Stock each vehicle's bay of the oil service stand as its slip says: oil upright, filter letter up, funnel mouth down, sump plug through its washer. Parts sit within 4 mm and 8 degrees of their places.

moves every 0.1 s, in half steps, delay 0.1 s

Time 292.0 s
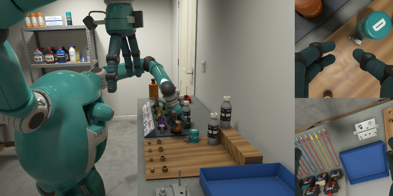C517 R487521356499600501521499598126t500425646i512574647m488574647e419492352 L539617495528594518577490437025t500522646i512479646m488479646e501539552

L519522486494536491500
L518526490495532492500
L520534494496520495500
L520540499497510498500
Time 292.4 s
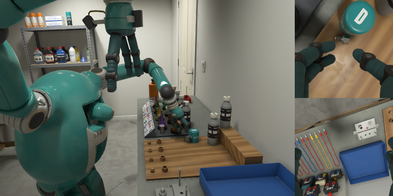C517 R487521356500600501521499598126t500425646i512574647m488574647e419491352 L544621492536593507558483420025t500522646i512479646m488479646e500542554

L513528499
L504508500500500500500
hold
hold
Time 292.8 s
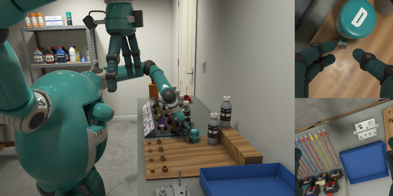C517 R487521356499600501521499598126t500425646i512574647m488574647e419491352 L546626492537593505556482419025t500522646i512479646m488479646e501545554

L502512501
L504522500
L506526502
L506520502
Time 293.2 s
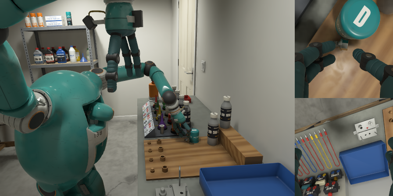C517 R487521356499600501521499598126t500425646i512574647m488574647e419491352 L547629492537593505556482419025t500522646i512479646m488479646e501547553

L506516502
L506514502
L504512500
L504510500
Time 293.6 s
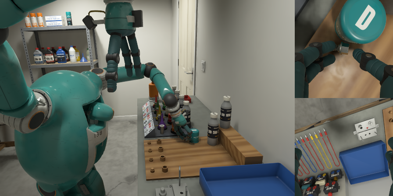C517 R487521356499600501521499598126t500425646i512574647m488574647e419491352 L548632492537593505556482419025t500522646i512479646m488479646e502549553

L503506499
hold
hold
L500502500t500496500i500504500m500503500
Lt500495500i500505500m500504500
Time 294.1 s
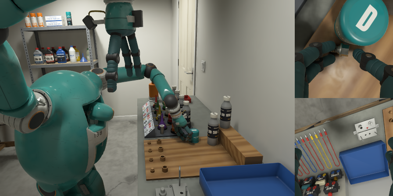C517 R487521356499600501521499598126t500425646i512574647m488574647e419491352 L549633492537593505556482419025t500522646i512480646m488479646e502550552

L502502501t500495500m500504500
Lt500495500i500505500m500504500
Lt500495500i500505500m500504500
Lm500504500
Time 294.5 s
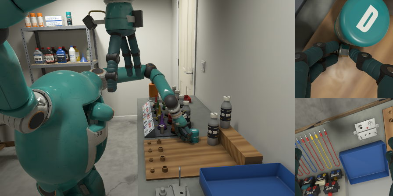C517 R487521356499600501521499598126t500425646i512574647m488574647e419491352 L549634493537593505556482419014t500516646i512485647m488484646e502550552

Lt500498499i500501500m500501500
Lt500496498i500503499m500502499
hold
Lt500496499m500503499
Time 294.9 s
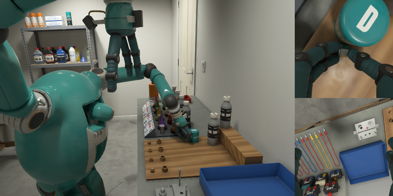C517 R487521356499600501521499598126t500425646i512574647m488574647e419491352 L549634493537593505556482419010t500514645i512487647m488486646e502550552

Li500503499
hold
L498500499
L487500494e502494497
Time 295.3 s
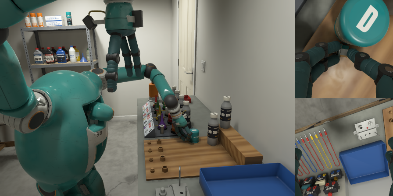C517 R487521356499600501521499598126t500425646i512574647m488574647e419491352 L549634493537593505556482419009t500513645i512487647m488486646e502550552

L479500489
L479500489498506503500
L485500493497510505500
L491500496496512507500
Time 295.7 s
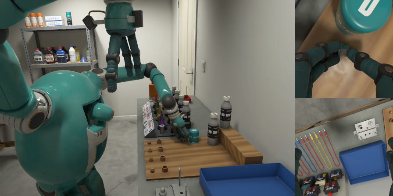C517 R487521356499600501521499598126t500425646i512574647m488574647e419492352 L545634491536593503554482418009t500513645i512487647m488487646e502549552

L492500497497512508500
L492500497497512508500t500497499m500501500
L493498496497512508500
L495498497497512508500
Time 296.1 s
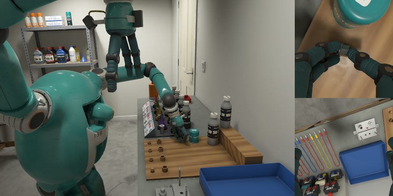C517 R487521356499600501521499598126t500425646i512574647m488574647e419492352 L543634490531595498548483414009t500513645i512487646m488486646e501548554

L495500497497510508500
L494500498497510508500
L494500498496512509500
L495500497496512509500
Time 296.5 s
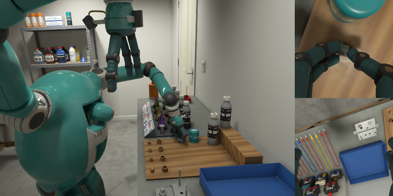C517 R487521356499600501521499598126t500425646i512574647m488574647e419492352 L542633489525597494541484410009t500513645i512487646m488486646e501548555

L495500497497512508500
L495500497497512508500
L496500500497512508500
L496500500497512508500
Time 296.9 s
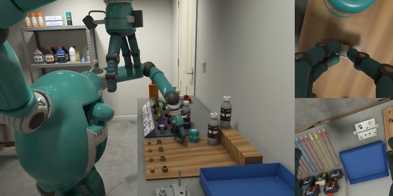C517 R487521356499600501521499598126t500425646i512574647m488574647e419492352 L541633488518598490534484407009t500513645i512487646m488486646e500548555

L495500497497512508500
L495500497497512508500
L497500498499512509500
L497500498500510507500
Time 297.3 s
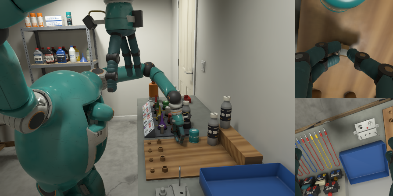C517 R487521356499600501521499598126t500425646i512574647m488574647e419492352 L540633488511599487526485405009t500513645i512487646m488486646e500548556

L495502497498510506500
L497502498497512508500
L497500498499512509500
L495500497499512509500
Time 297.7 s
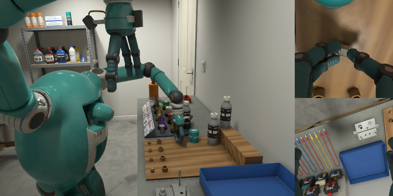C517 R487521356500600501521499598126t500425646i512574647m488574647e419492352 L539633487505599485519485403009t500513645i512487646m488486646e500549555

L495500497499512509500
L495500497499512509500
L497500498500512507500
L497502498500512507500
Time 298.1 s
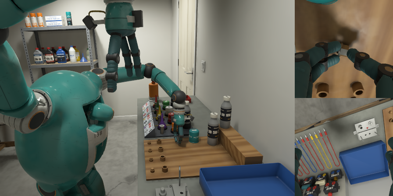C517 R487521356499600501521499598126t500425646i512574647m488574647e419492352 L538633487497599485512485402009t500513645i512487646m488486646e501550554

L498502496500512507500
L493500496499512509500
L493500496499512509500
L495502497502512508500
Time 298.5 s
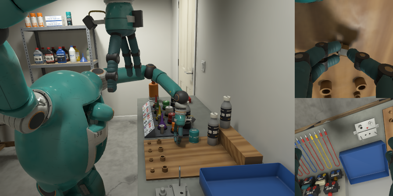C517 R487521356499600501521499598126t500425646i512574647m488574647e419492352 L537633486490598485503485401009t500513645i512488646m488486646e502551552

L496502495502510508500e507498485
L495500497500508507500
L497500498500508504500
hold
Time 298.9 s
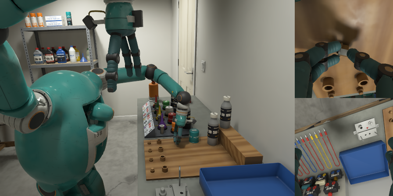C517 R487521356499600501521499598126t500425646i512574647m488574647e419492352 L536633485484598487497486401009t500513645i512488646m488486646e504551549

hold
Lt500498499i500502499
Lt500499500i500501500m500501500
Lt500501500i500499500m500499500
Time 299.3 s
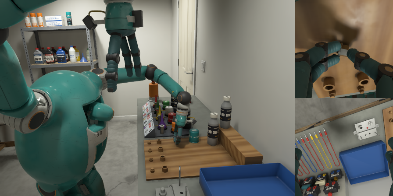C517 R487521356499600501521499598126t500425646i512574647m488574647e419492352 L536633485484598487495486401009t500513645i512487646m488486646e504551549

Lt500502500i500498500m500498500
Lt500504500i500496500m500496500
Lt500505500i500495500m500495500
Lt500505500i500495500
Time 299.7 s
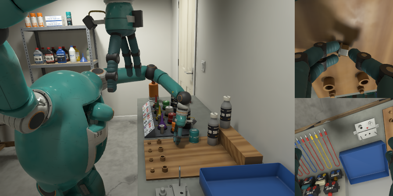C517 R487521356499600501521499598126t500425646i512574647m488574647e419492352 L536633485484598487496486401015t500516646i512485646m488484646e504551549

Lt500504500
hold
Lm500499500
L500498500i500499500
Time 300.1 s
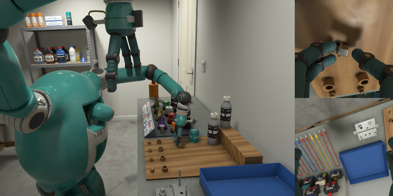C517 R487521356499600501521499598126t500425646i512574647m488574647e419492352 L536633485484598487496486401023t500521646i512481646m488481647e504551549

L500480500
L500464500501498498500
L501468498504492493500
L498484499505486489500
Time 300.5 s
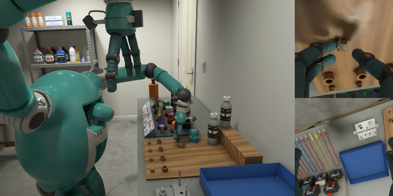C517 R487521356500600501521499598126t500425646i512574647m488574647e419492352 L536628485485598487497486401024t500521646i512480647m488480647e503549550

L497492498507484485500
L498494499507484485500
L499494497507484485500
L498496499507482485500
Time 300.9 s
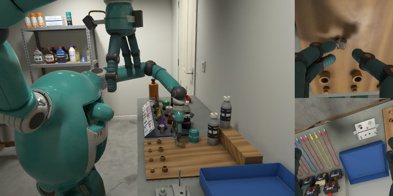C517 R487521356499600501521499598126t500425646i512574647m488574647e419492352 L536627485496600491507491401024t500521646i512480647m488480647e503546551

L498496499509482487500
L499494497509484487500
L499494497509484487500
L499496497510484488500
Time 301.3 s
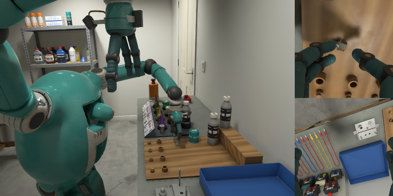C517 R487521356499600501521499598126t500425646i512574647m488574647e419492352 L535626485507600497519496402024t500521646i512480647m488480647e503543550

L498496496510484488500
L498496496510484488500
L498496496510484488500
L499496497512482489500
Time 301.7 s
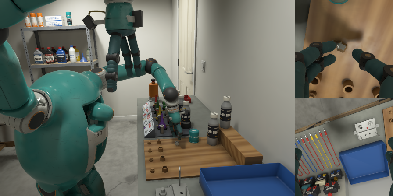C517 R487521356499600501521499598126t500425646i512574647m488574647e419492352 L535625484516598506531501405024t500521646i512480647m488480647e504542547

L499496497512482489500e511490469
L499496494511484490500
L500496493511484490500
L499500494513484492500
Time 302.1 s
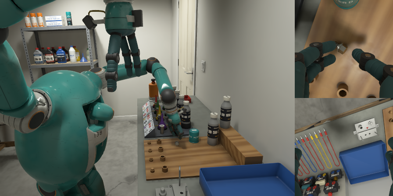C517 R487521356500600501521499598126t500425646i512574647m488574647e419491352 L535624484522596517543506410024t500521646i512480647m488480647e506540541

L499500494514484490500
L500500493514484490500
L500500493514484493500
L500500493514484493500
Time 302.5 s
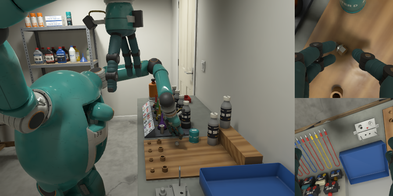C517 R487521356499600501521499598126t500425646i512574647m488574647e419491352 L535624483526592529554511417024t500521646i512480647m488480647e509541534

L498502492514482493500
L500502493514482493500
L500502493514484493500
L500502493515484495500
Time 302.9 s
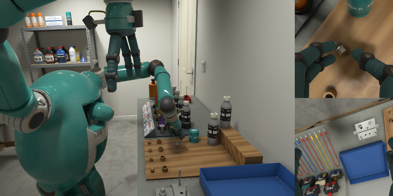C517 R487521356499600501521499598126t500425646i512574647m488574647e419491352 L535624482526587542565516426024t500521646i512480647m488480647e511542525

L499502494515484495500
L499504494515484495500
L502504494515484495500
L500504496517484496500
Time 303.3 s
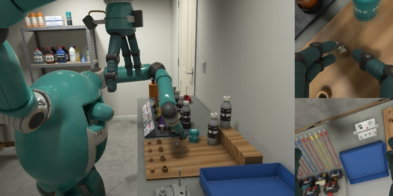C517 R487521356499600501521499598126t500425646i512574647m488574647e419491352 L535624481523580555574522437024t500521646i512480647m488480647e512544515

L500506496517484496500
L500506496517484496500e498506451
L499506497516482498500e496496447
L501504498516484498500e493494448
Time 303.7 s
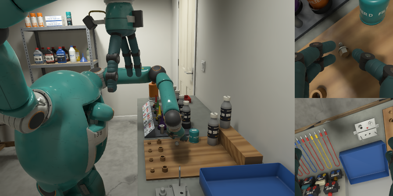C517 R487521356499600501521499598126t500425646i512574647m488574647e419491352 L535625480517573567582527449024t500521646i512480647m488480647e512547506

L501506498516484498500e492500450
L501506498514486497500
L500508500513488499500
L503506499510490499500e491512470
